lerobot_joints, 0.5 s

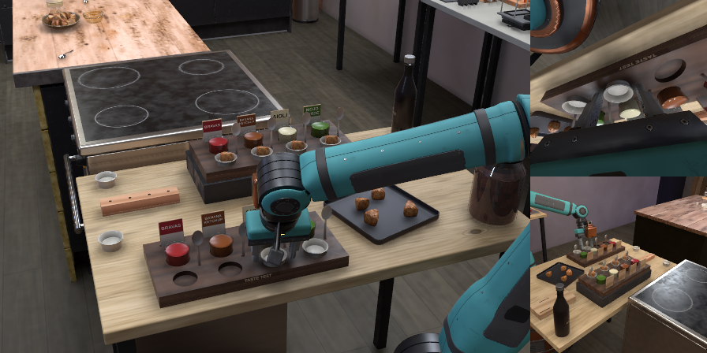R joints -60 -29 137 -25 69 85, 291 225 856, 39 -11 -91, 28 96 0, 60. Camera -599 651 1587, 79 -36 -50, -42 -91 0
{"j1.pos": -60.2, "j2.pos": -29.1, "j3.pos": 136.6, "j4.pos": -25.1, "j5.pos": 68.6, "j6.pos": 84.7, "grip.pos": 54}

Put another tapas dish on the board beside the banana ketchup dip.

{"j1.pos": -60.5, "j2.pos": -29.4, "j3.pos": 135.1, "j4.pos": -24.8, "j5.pos": 70.3, "j6.pos": 84.2, "grip.pos": 56}
